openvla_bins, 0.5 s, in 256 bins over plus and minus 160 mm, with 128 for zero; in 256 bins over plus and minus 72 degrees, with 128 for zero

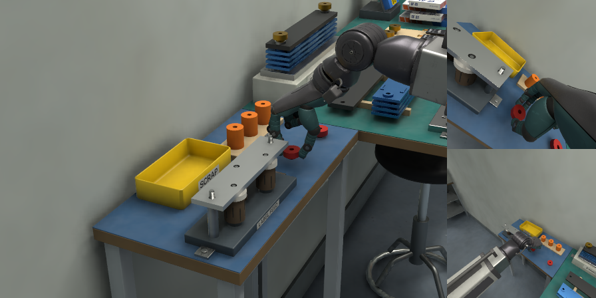R 123 0 1187, 3 89 45, -87 -19 44, 23, tips 15 28 122, 24 67 123, 6 66 122, -8 28 64, -17 31 57. Base. Camera 575, -4 -89 -45

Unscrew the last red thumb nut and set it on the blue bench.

129 133 131 128 128 128 23 128 131 127 128 127 128 128 127 128 128 128 128 128 128 128 128 128 128
